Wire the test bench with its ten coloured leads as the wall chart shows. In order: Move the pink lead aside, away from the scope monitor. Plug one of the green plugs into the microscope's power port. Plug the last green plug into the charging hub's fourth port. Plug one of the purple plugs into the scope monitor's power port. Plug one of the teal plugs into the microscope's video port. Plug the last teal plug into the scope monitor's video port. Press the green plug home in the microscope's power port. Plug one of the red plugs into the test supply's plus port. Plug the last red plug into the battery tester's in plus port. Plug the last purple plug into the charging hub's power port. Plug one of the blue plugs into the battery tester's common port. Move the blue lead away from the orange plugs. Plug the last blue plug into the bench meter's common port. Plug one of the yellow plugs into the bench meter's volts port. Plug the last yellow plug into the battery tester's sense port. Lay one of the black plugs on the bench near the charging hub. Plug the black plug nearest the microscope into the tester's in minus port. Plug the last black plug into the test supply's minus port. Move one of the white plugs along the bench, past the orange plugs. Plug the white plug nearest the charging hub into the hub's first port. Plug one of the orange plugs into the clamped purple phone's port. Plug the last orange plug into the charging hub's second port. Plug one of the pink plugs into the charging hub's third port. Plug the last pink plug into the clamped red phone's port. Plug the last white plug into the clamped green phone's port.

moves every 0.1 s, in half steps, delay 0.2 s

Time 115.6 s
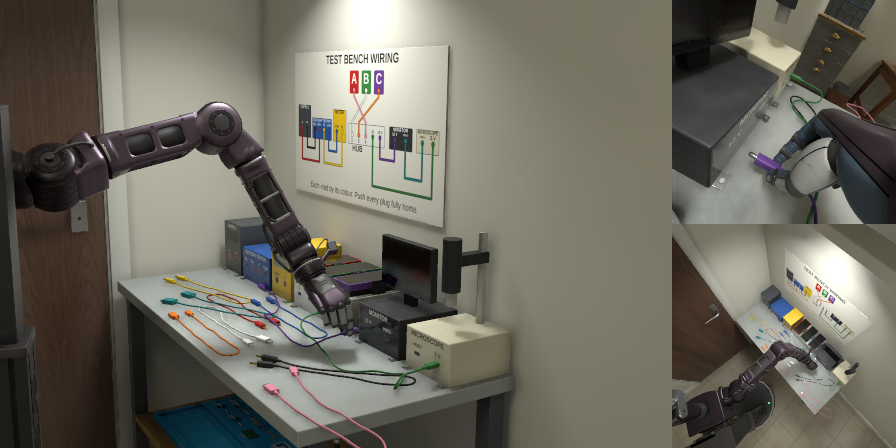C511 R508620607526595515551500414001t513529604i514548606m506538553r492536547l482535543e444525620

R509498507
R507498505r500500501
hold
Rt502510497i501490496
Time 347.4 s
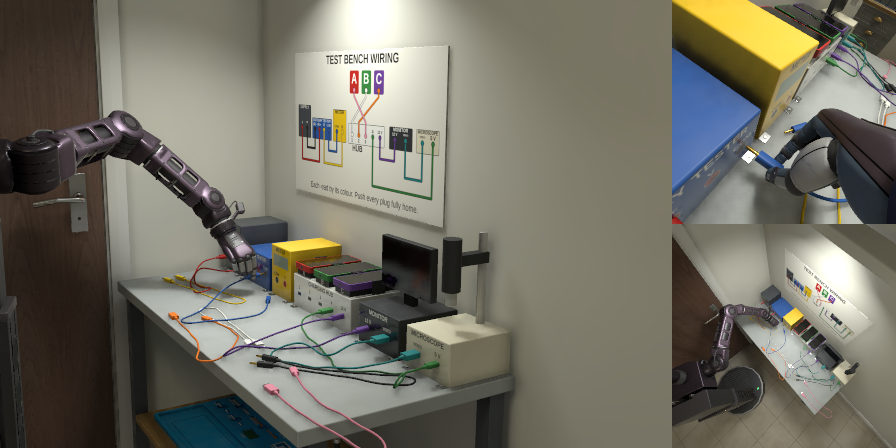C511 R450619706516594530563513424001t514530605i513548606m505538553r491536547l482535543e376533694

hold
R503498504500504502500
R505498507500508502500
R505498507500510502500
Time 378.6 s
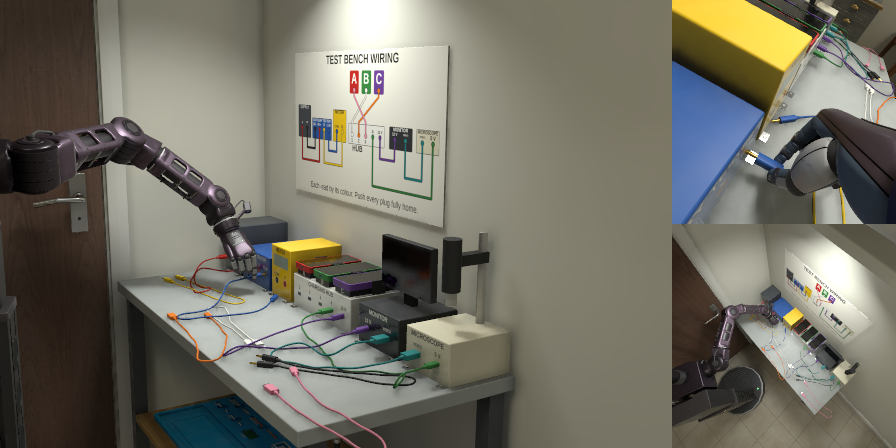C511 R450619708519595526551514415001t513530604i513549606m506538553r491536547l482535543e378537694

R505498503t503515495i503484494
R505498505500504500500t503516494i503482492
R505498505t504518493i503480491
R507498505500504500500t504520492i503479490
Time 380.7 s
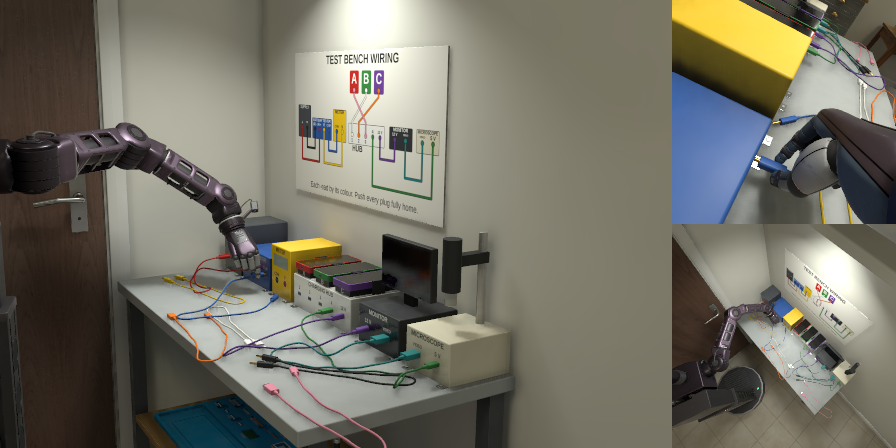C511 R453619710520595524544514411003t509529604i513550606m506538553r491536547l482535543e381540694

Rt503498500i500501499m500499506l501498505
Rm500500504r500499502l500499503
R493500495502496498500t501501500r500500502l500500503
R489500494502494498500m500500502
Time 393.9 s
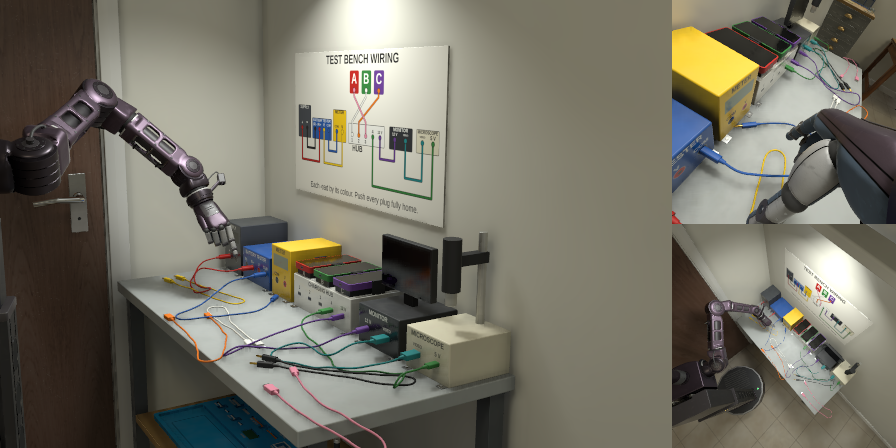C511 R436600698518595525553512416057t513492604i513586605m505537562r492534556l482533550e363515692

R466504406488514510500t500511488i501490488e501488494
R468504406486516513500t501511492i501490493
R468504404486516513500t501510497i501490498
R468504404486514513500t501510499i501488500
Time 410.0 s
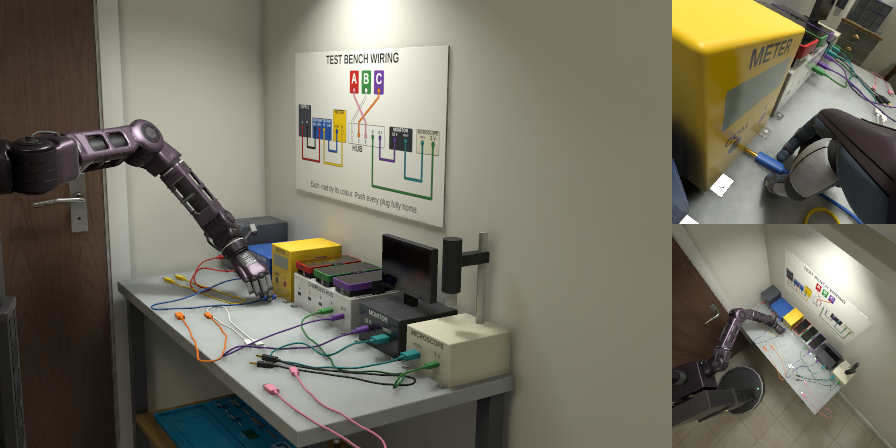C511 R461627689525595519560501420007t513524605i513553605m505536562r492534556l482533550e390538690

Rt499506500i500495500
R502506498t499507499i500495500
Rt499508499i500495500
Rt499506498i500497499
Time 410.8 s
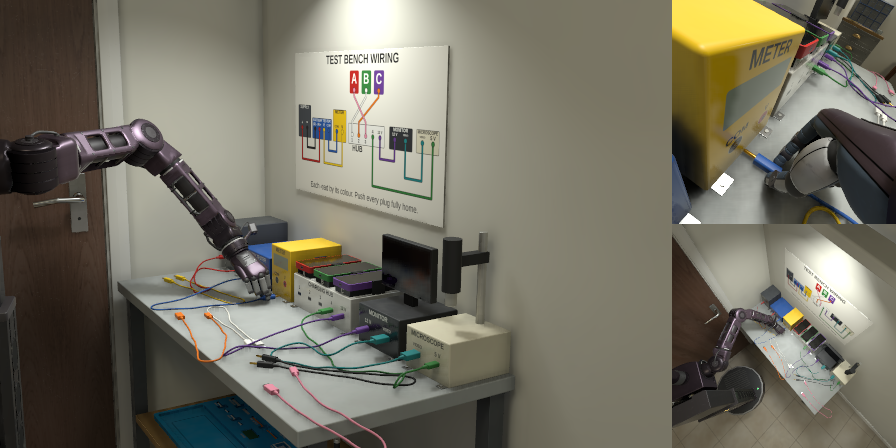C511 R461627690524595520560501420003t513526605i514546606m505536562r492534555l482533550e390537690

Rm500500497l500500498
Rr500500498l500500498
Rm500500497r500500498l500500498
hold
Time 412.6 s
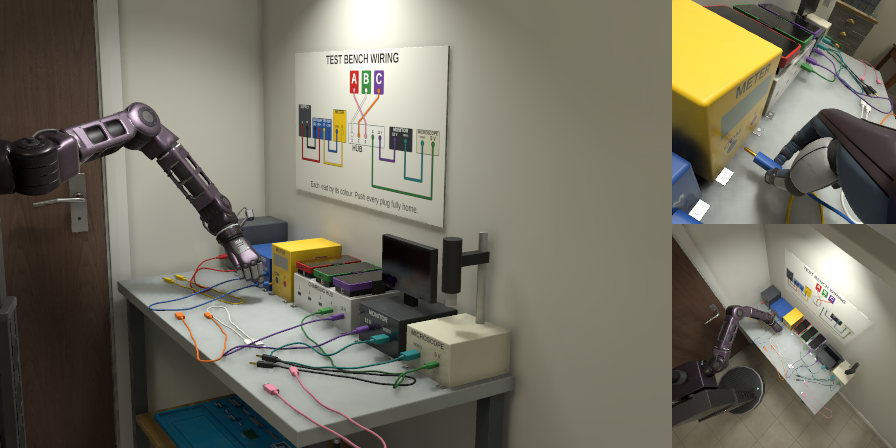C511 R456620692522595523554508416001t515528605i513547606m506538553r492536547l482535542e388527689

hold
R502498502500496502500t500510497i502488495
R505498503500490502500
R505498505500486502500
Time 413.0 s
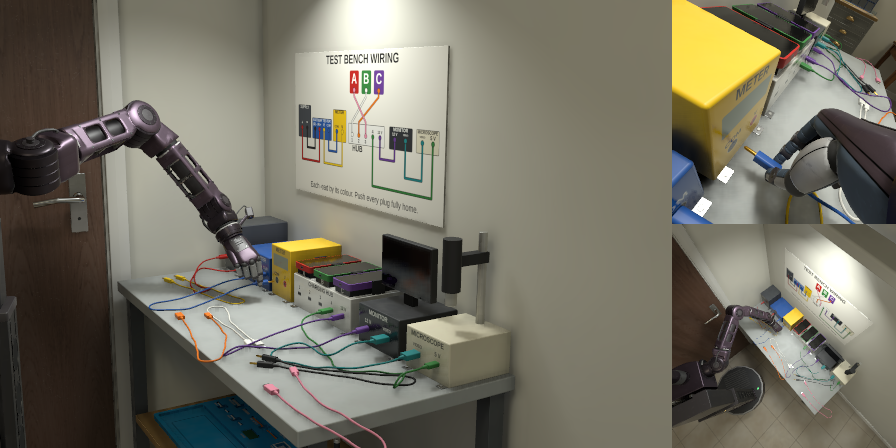C511 R456619692522595524553509416001t515529604i514548606m506538553r492536547l482535542e388527689

R505498503498486502500
hold
hold
hold
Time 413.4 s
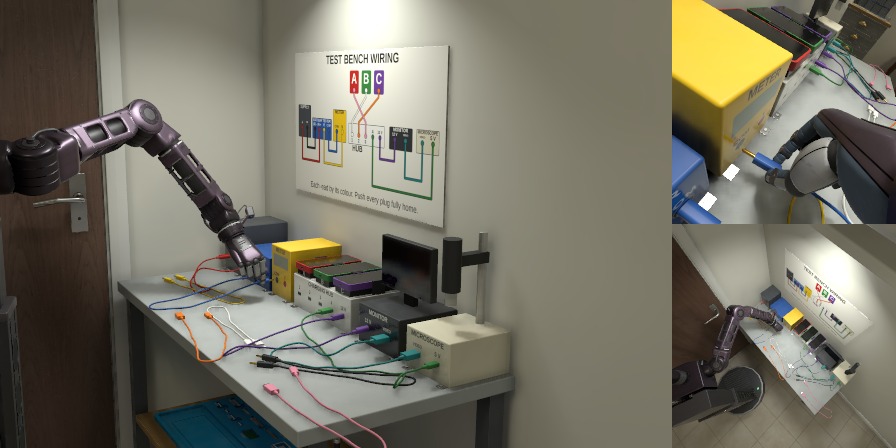C511 R457619693518595525560509421001t514528605i515547606m506538553r492536547l482535542e390526688

R498498498500504498500
R500498498500510498500
R500496500502512500500
R498498500502512500500
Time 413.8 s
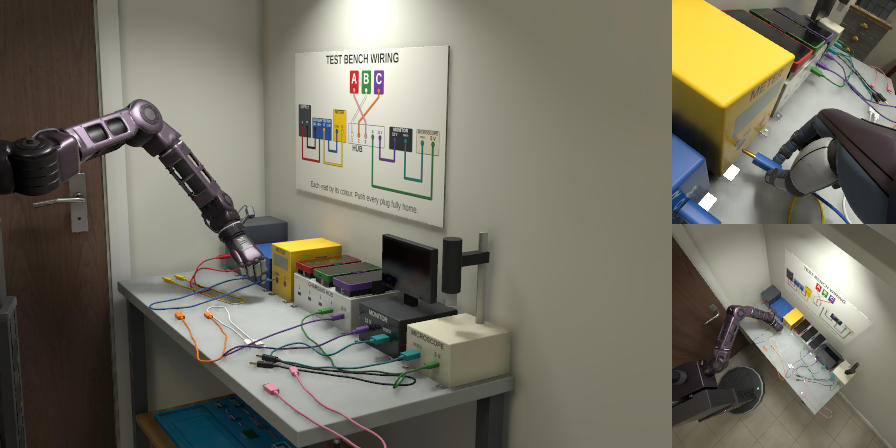C511 R457619693519595524559509420001t514528605i515547606m506538553r492536547l482535542e390526688

R498498498
hold
hold
R502498500
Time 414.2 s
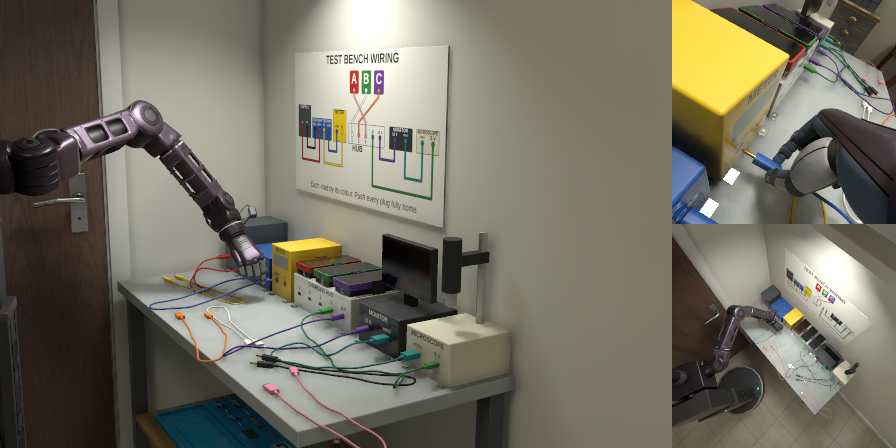C511 R457619693521595524554509416001t514528605i515547606m506538553r492536547l482535542e390527688

R504498501500502500500
R507498503498502500500t502511497i500489496
R507498503
hold
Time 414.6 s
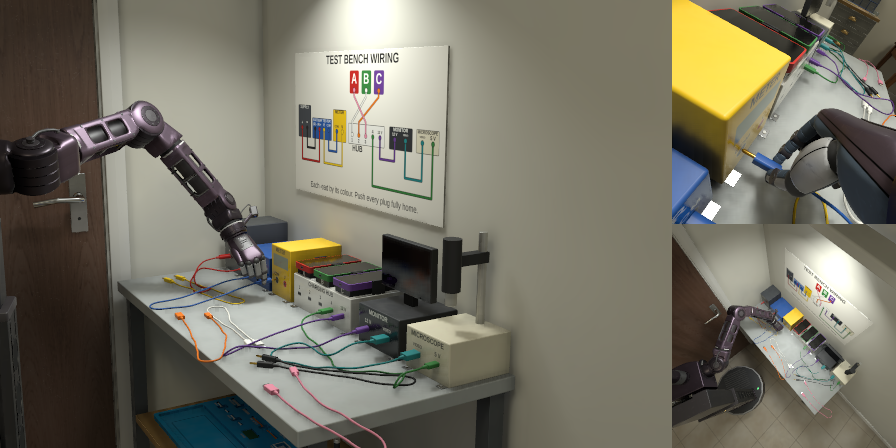C511 R458619694521595524554509416001t514528605i515547606m506538553r492536547l482535542e390527688

hold
hold
hold
R500498500500502500500
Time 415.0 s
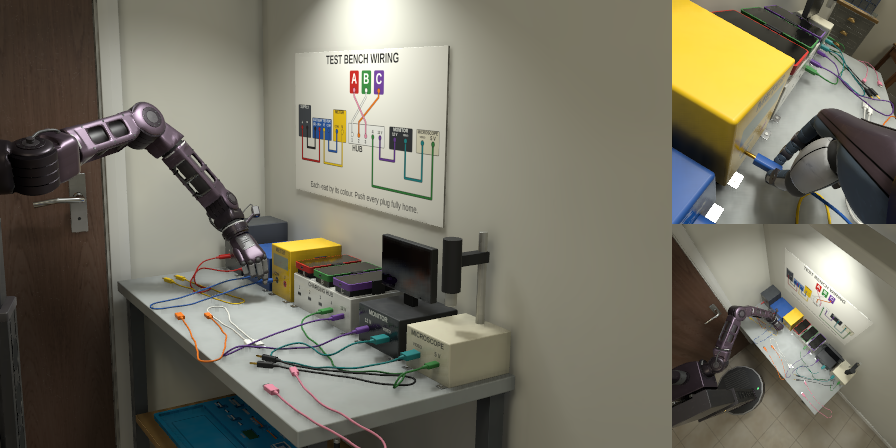C511 R459619694521595523553508416001t514528605i513547606m506538553r492536547l482535542e391528688

R502498502500504500500
R505500503500504500500
R505500503500504500500
R505500505502504498500t504513496i502488495
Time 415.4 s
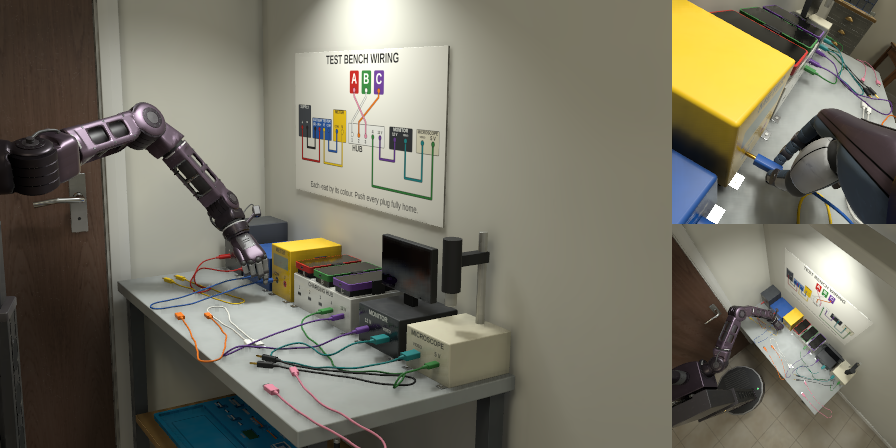C511 R459619694521595522552508415001t513528605i513547606m506538553r492536547l482535542e391528688

R507500505502504498500t505516495i503485494
R507500507500504500500t505518494i503484493
R507500505500504500500t505519493i503482492
R505498507502504500500t505521492i502479490
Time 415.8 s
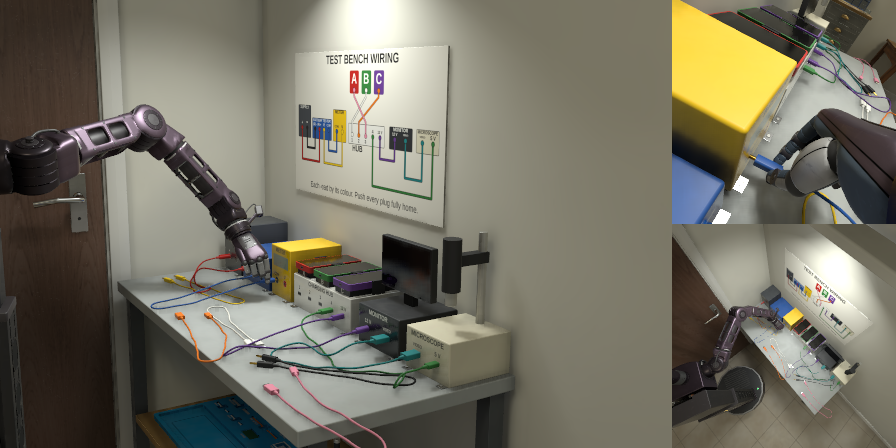C511 R460619695522595522550508414001t513528605i514547605m506538553r492536547l482535542e392529688

R507498507t506521491i503478489
R507500507500504500500
R509500507t508521492i504479490
hold
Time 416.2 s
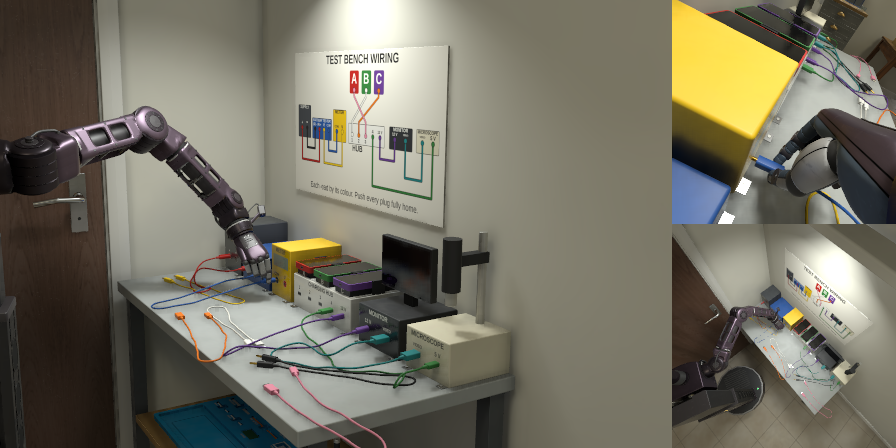C511 R461619696522595521547508412000t511529605i514547605m506538553r492536547l482535542e393530687

R507500507502500498500
hold
hold
hold
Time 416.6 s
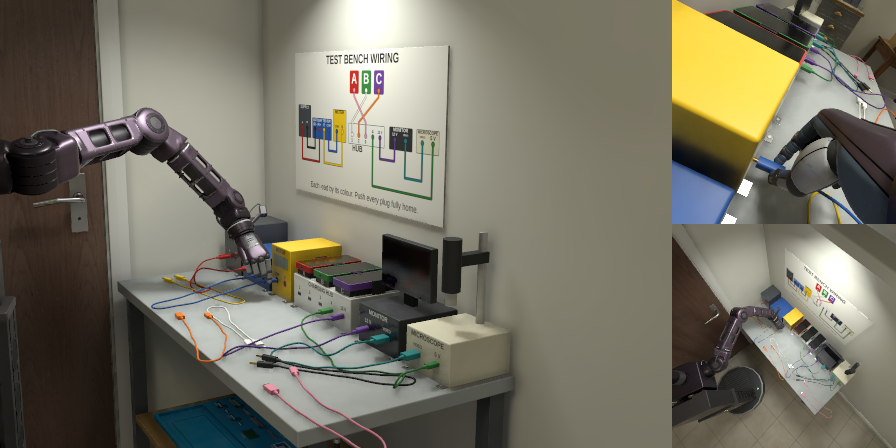C511 R461619696523595520545508411000t511529605i513547605m506538553r492536547l482535542e394531687

R502498502500500500500t510526489i506475487
R498498498t508520492i504480491
Rt502507498i501493498
Rt499499500i500501500
Rt499497500i499503500
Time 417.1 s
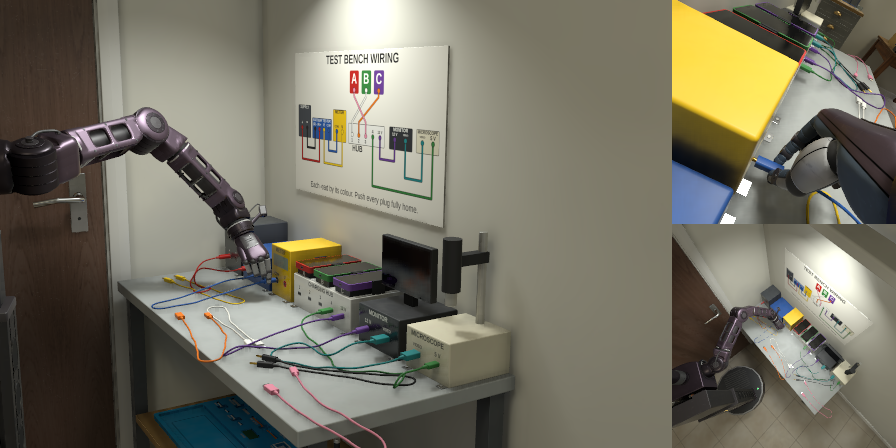C511 R461619696523595520545508411001t512529605i513547605m506538553r492536547l482535542e394531687

Rt500495500i499505500
Rt501495499i499506499m500499504r500500501l500499501
Rt502498500r500499505l500499504
Ri500502500m500499506r500499504
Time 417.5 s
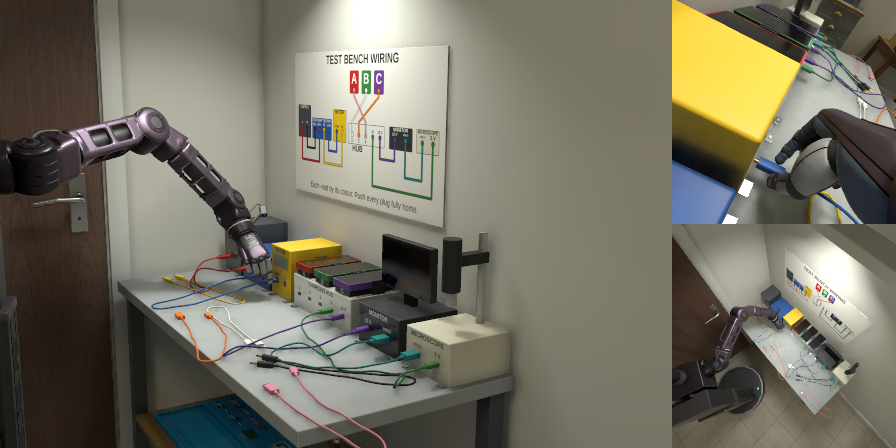C511 R461619696523595520545508411005t510526605i513550606m506538553r492536547l482535542e393530687

Rt501501500r500499506l501499505
R491500495500496500500m500501503
R485502492502494498500m500501503r500499504l500499503
R480502491502492498500r500500502
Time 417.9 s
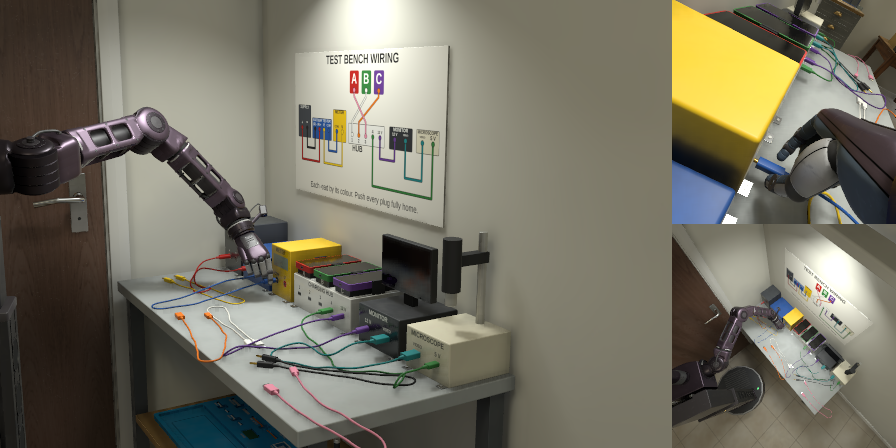C511 R461619696523595520545508411009t512524605i513555605m506536559r492534552l482533547e393530687

R483500493502490500500r500500501l500500501
R489500494m499500501
hold
hold
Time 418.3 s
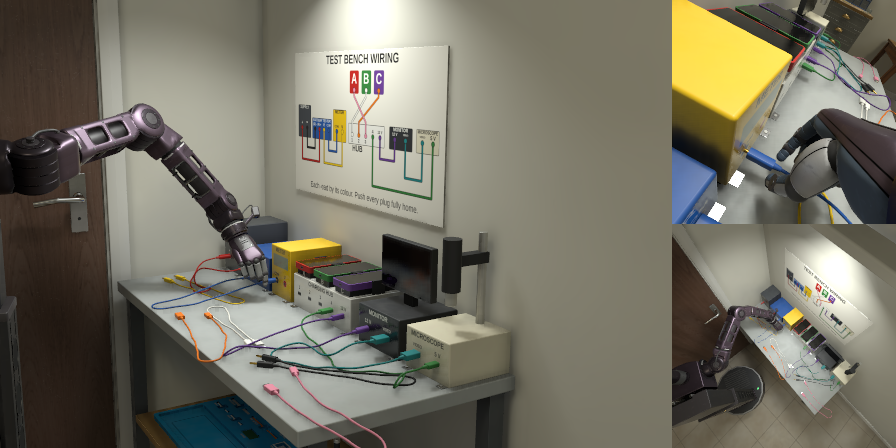C511 R458619694522595523551509414009t512524604i513554606m506537562r492534555l482533550e390529688

Rt500504500i500494500
hold
Rt500504500i500494500
R498498498t500504500i501494500
Rt500504500i501494499
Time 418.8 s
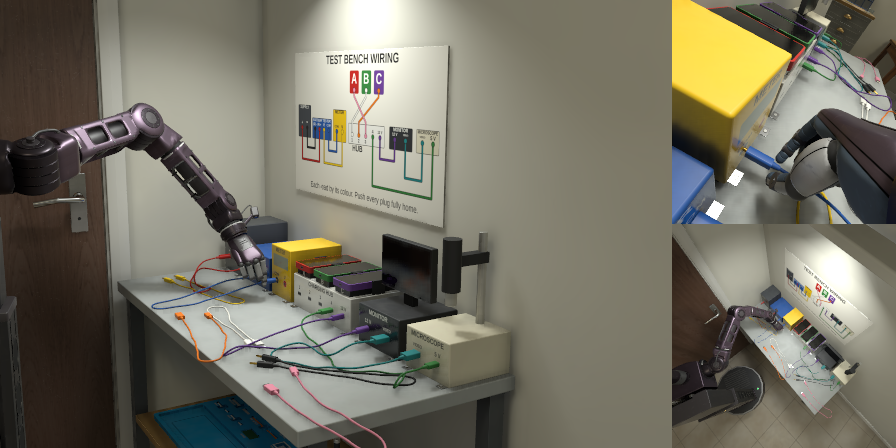C511 R458619694522595523551509415005t512526604i513552606m505537562r492534555l482533550e390528688

Rt500504500i501494499
Rt500504500i501494498
R500498502500502498500t500505500
R503498504t500506500
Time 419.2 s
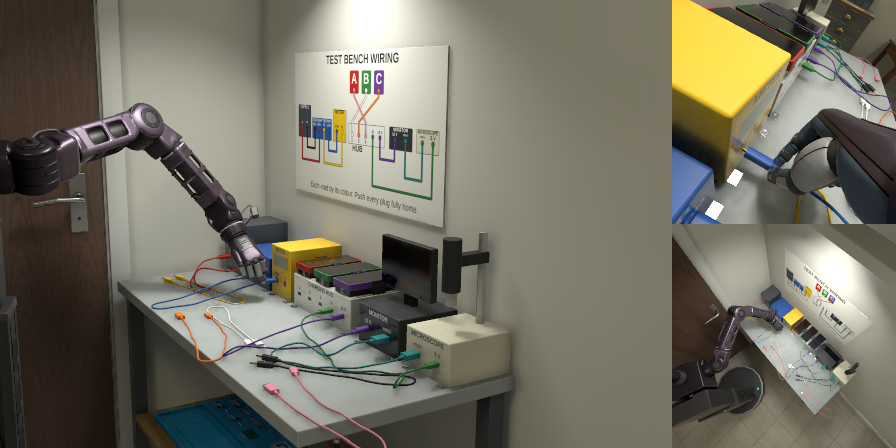C511 R458619694522595523551509415000t513531605i514545606m505537562r492534555l482533550e390528688

R505498505500506500500t501507500
R507498505500508500500t501508499i501495499
R507500507502510500500
R508500511502510500500i501493498
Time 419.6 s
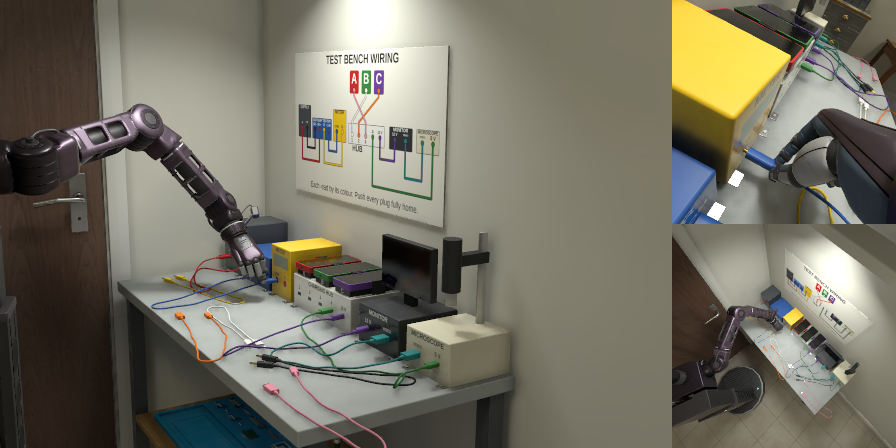C511 R458619695523595522550508414000t511533605i514545606m505537562r492534555l482533550e390529688

R510500511502508500500t503511497i501492497
R512500510502506498500t504521493i503482493m501500498r500500498l500500499
Rt506529487i505472486m501500497l501500498
Rt507530485i506469484r500500497
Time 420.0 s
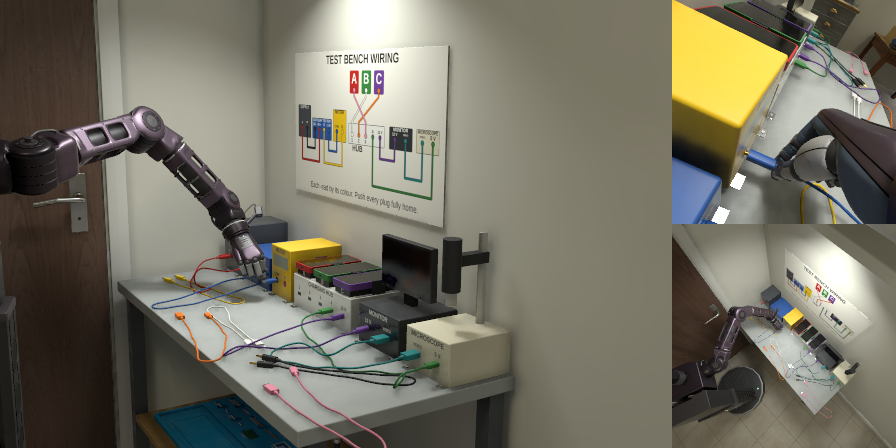C511 R458619695524595520543508410000t510535605i513546606m505537562r492534555l482533550e392530688

Rm500500497l501500498
Rr500500498l500500498
Rr500500498l500500498
R505500503500500500500m500500497r500500498l500500498
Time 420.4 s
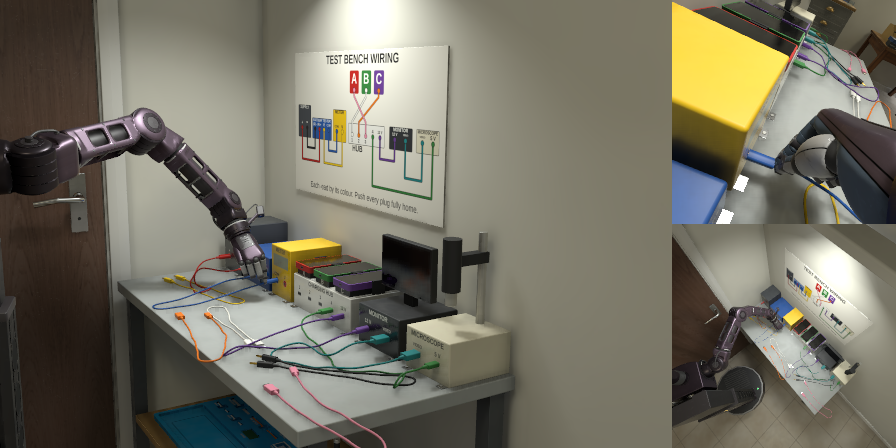C511 R459619696525595520541508409000t509542604i514543606m505539560r492534552l483533547e392531688

R500498500r500500498
R500498498t508523489i505476487m500500499
Rt506508496i502490494m500498501r500500501l500500501
Rt504489500i499506499m500499502r500500502l500501503
Rt504484500i499511500m500498504r499501504l500500503
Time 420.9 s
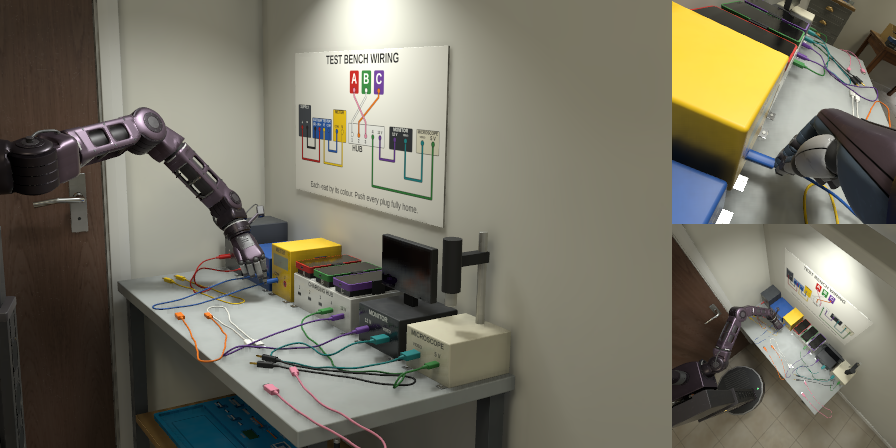C511 R459619695525595520541508409000t508541604i514543605m505540558r492534550l482533545e392531688

Rt504483500i499512500l500500503
R500498498t502490500i499513501m500499501r500500503
Rt500497500i498512501m500499501r500500502
Ri499504501l500500501
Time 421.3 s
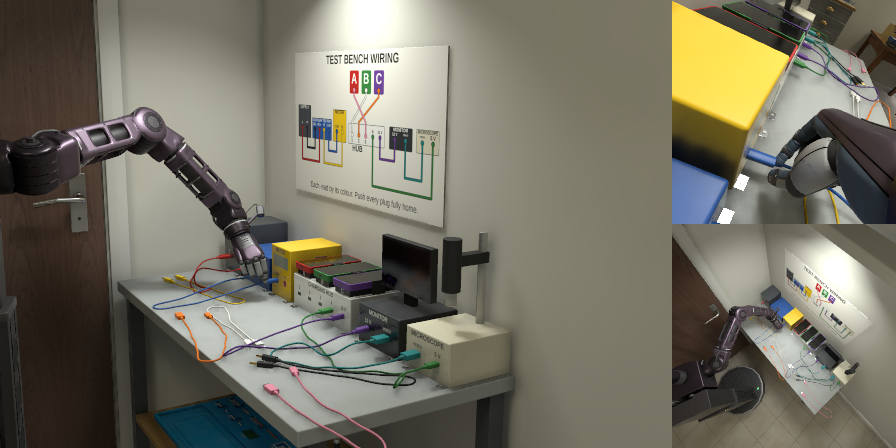C511 R459619696525595520541508409003t512527604i514548604m505537562r491534553l482533548e391530688

Ri500498501r500500501
Ri500496500
hold
hold
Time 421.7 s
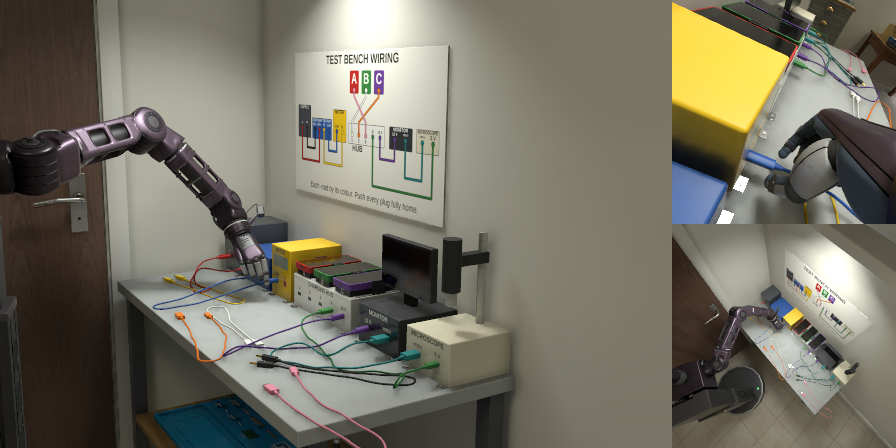C511 R459619696525595520541508409011t512524604i512558606m505536563r491534555l482533550e391530688

R497492496i500499500
R495480495
R489470494
R480462489500496500500
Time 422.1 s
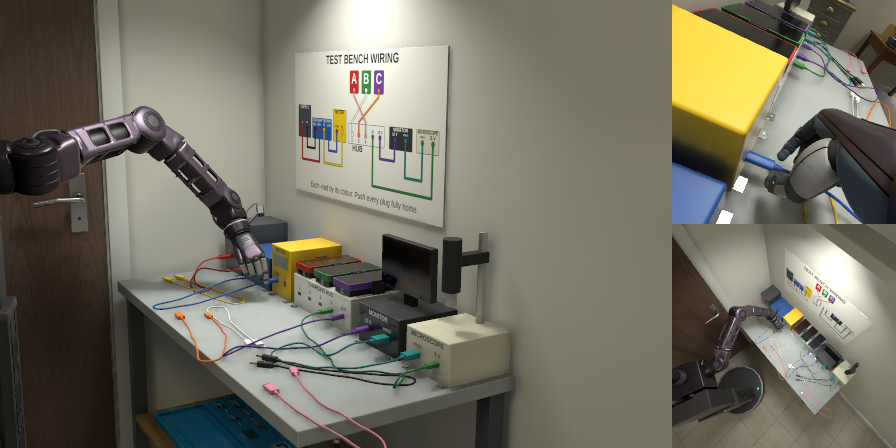C511 R459618695525595520541508409009t512524604i513555605m505536563r492534556l482533550e391530688

R471454483500492500500
R459446474500486500500
R453444471500482500500
R452446470498482500500
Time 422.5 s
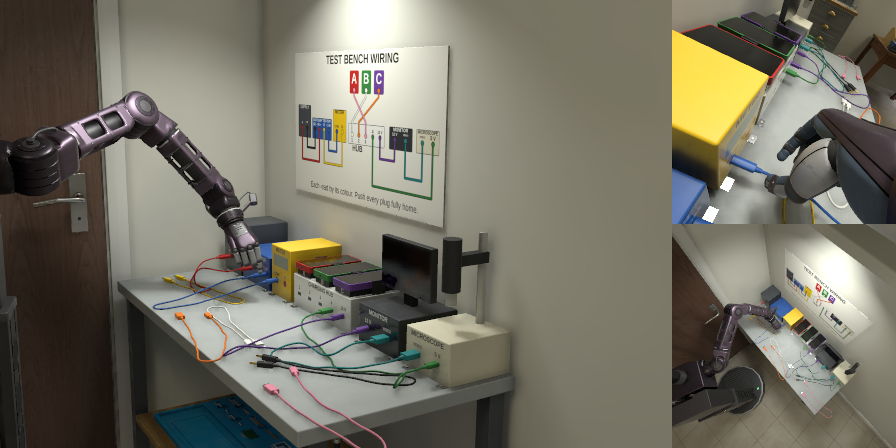C511 R454610693524595521545509411009t512524604i513555605m505536563r492534556l482533550e387522688

R464458478498486500500
R482480489
R495494497
hold
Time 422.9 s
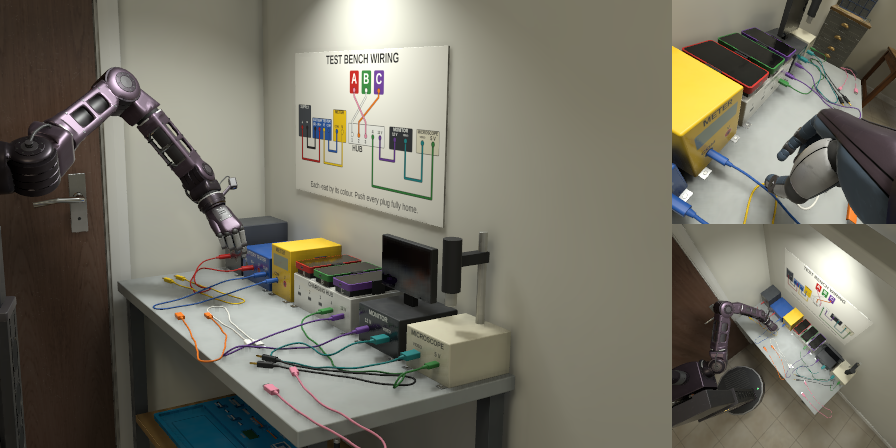C511 R446601688521595523554508416009t512524604i513555605m505536563r492534556l482533550e378509686

hold
R483500509500486498500t500499500i500501500
R471500519500470498500
R464500524500462498500
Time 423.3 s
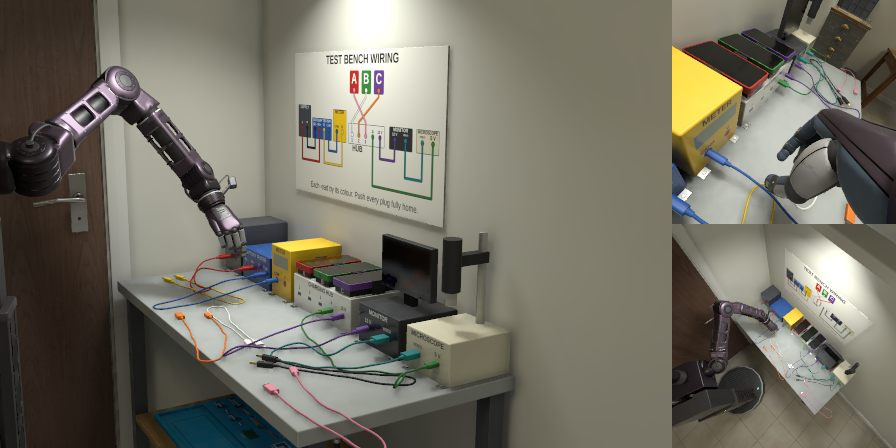C511 R446600688521595523555508417009t512524604i513555605m505536563r492534556l482533550e378508686

R464502526498460498500
R466502526498462498500
R466502526500462498500
R466500524500462498500
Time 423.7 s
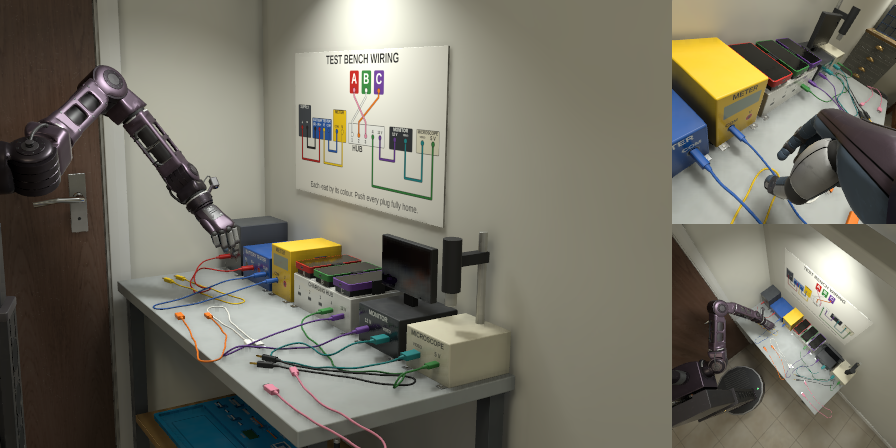C511 R439601693515595527576506435010t512523604i513556605m505536563r492534556l482533550e370508688

R464500524500462498500
R466500526500462500500
R466502526500462500500
R466502526500462498500
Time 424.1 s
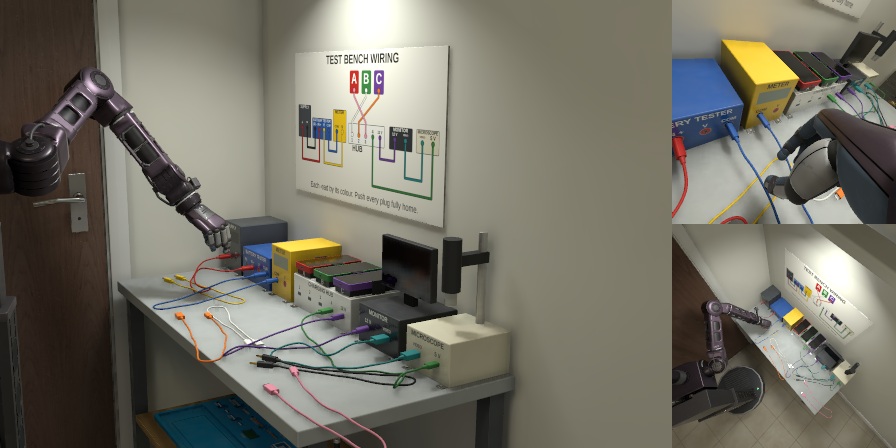C511 R432601699509595530590505457010t512523604i513556605m505536563r492534556l482533550e362509690

R466500526500462498500
R466500524500462498500
R466500524500462498500
R466500526500462498500
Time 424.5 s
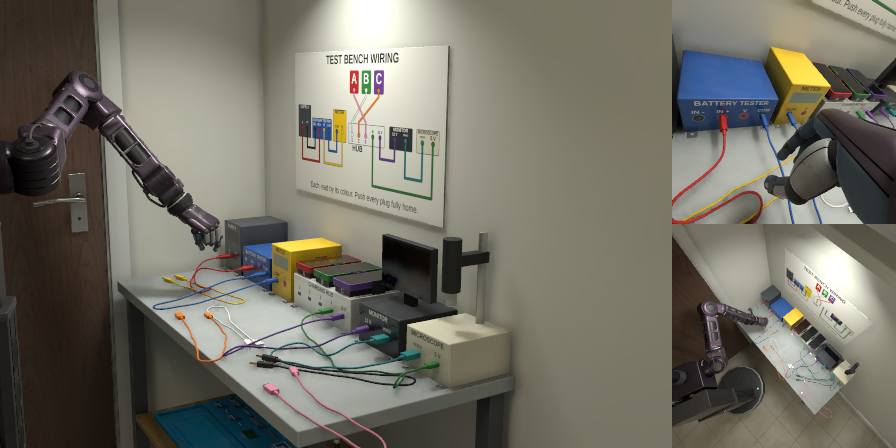C511 R424601705501595531599504484010t512523604i513556605m505536563r492534556l482533550e355511691

R466500526500462498500
R466500526502462500500
R466500526502462500500
R466502526502462498500
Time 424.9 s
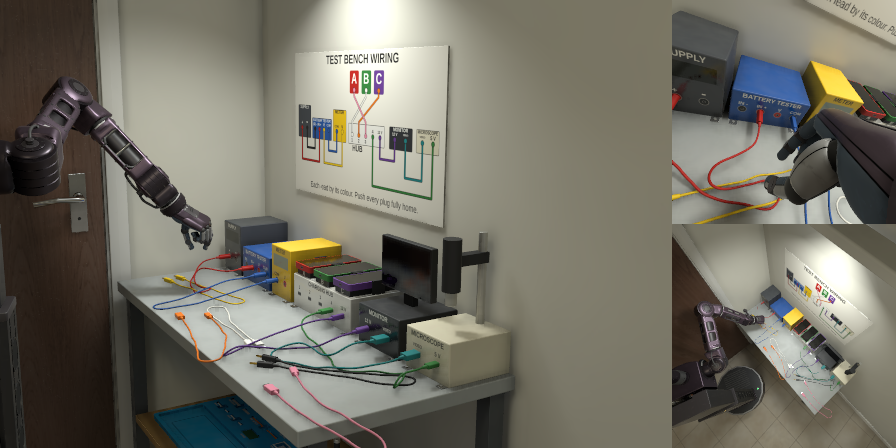C511 R417602710495595530599502511010t512523604i513556605m505536563r492534556l482533550e349514692

R466502526502462498500
R466500526500462498500
R466500526500460500500
R466500526502460500500
